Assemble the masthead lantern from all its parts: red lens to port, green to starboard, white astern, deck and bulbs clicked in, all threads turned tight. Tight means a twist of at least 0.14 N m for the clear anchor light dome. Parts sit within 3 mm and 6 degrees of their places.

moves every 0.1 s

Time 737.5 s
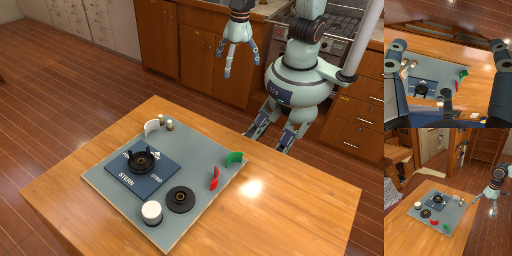C543 R539610452500600500560500420142t500418647i571541647m429541647e601522507

hold
B504499503
B514497511
B527493522
B540491532
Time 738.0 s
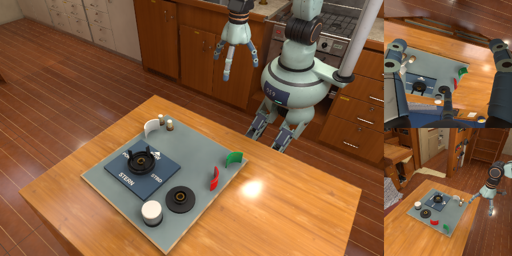C543 R536610446500600500563500423142t500418647i571541647m429541647e597522504

B550489540
B557487545
B560487548
B560487548
B555488544
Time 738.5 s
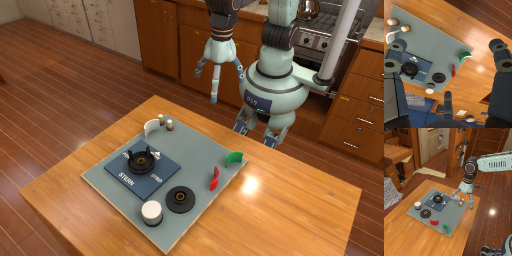C543 R521610417500600500576500435142t500418647i571541647m429541647e573522486

B548490539
B538492531
B526494521
B512497510
hold
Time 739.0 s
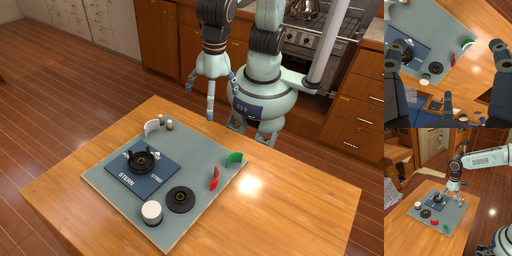C543 R516610402500600500581500441142t500418647i571541647m429541647e560522473

hold
hold
hold
hold
hold
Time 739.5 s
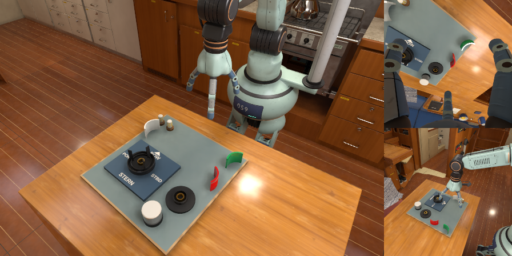C543 R517610403500600500581500441142t500418647i571541647m429541647e561522474

hold
R500498500
R499493499e500493500
R499487499e500485500
R499486499e500482499
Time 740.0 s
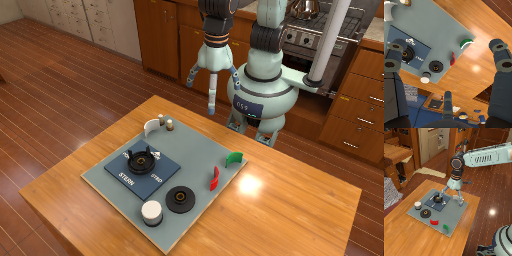C543 R517605403500600499581500441142t500418647i571541647m429541647e561519474

R500495500e499488499
R501501501
hold
hold
R500499500
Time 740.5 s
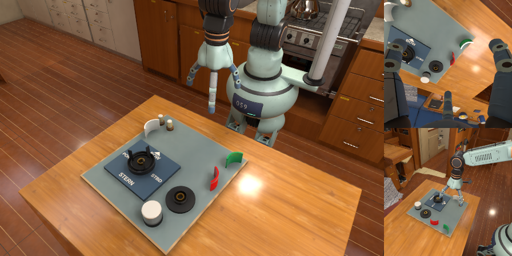C543 R517605403500600500581500441142t500418647i571541647m429541647e560516473

Rt500501500i499500500m501500500
R495507505500502500500t500512500i490494500m510494500
R487516513500504500500
R480525520500509500500t500511499i491495499m509495499
R475531525500514500500t500507499i491495499m509495499
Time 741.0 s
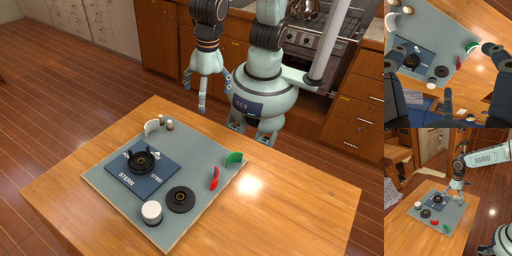C543 R511614409500600500575500433122t500431647i560534647m440534647e559517473

R473534527500517500500t500506500i490495500m510495500
R473534527500518500500t500505500i490494500m510494500
R474534527500519501500t500506500i489494500m511494500
R473534527501519501500t500507500i490494500m510494500
R473534527501518500500t500508500i490494500m510494500
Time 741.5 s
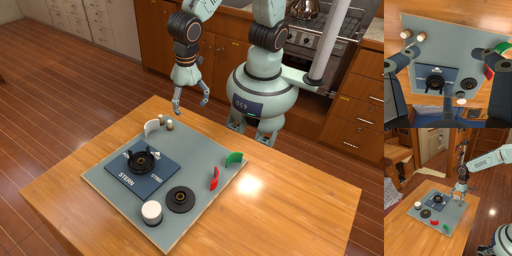C543 R497630422500600500550500414094t500440646i546527647m454527647e550520472

R473534527500518500500t500508500i490494500m510494500
R473534527500518501500t500508500i490494500m510494500
R474534527501519501500t500509500i490494500m510494500
R478533522500515501500t500510500i490494500m510494500
R483532517500510501500t500512500i491495500m509495500
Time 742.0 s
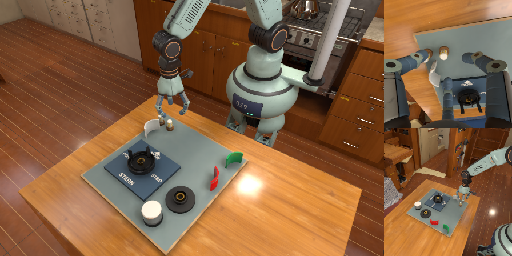C543 R483651437500600500518499402060t500455647i530517647m470517647e536526469

R490523510500505501500t500512500i496497500m504497500
Rt500512500i497498500m504498500
Rt500501500i498499500
Rt500508497i486492495m514492495
Rt500505500i498499500m502499500
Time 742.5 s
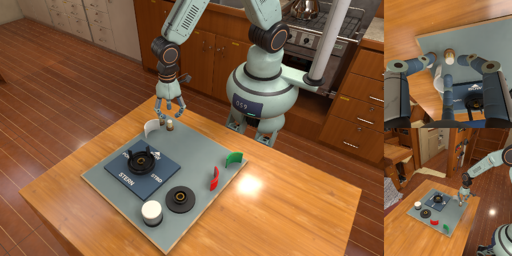C543 R481655439500600500515500401036t500468645i520512645m480512645e532529469

R499504498t500504501i497498501m503498501
R499510496t500502501i500500502m500500502
R499515495t500504501i497498501m503498501
R499517496t500505500i496498500m504497500
R499516498t500505500i496498500m504497500
